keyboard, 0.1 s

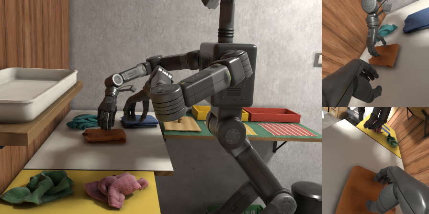R -215 419 1521, 0 100 0, -11 0 -99, 56, tips 15 13 124, 21 82 125, 4 86 125, -13 86 122, -27 89 109. L -80 341 1366, -4 100 2, 84 5 -54, 22, tips 16 -31 123, 21 -67 125, 4 -70 125, -13 -71 121, -28 -73 109. Base. Camera 1283, 1 20 98, 100 -5 0

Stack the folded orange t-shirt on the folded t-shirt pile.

R> r1 w2 e1 x18 thumb 0 3 0 index 0 -5 0 middle 0 -4 0 ring 0 -4 0 little 0 -6 0 L> a2 f1 w3 j1 z10
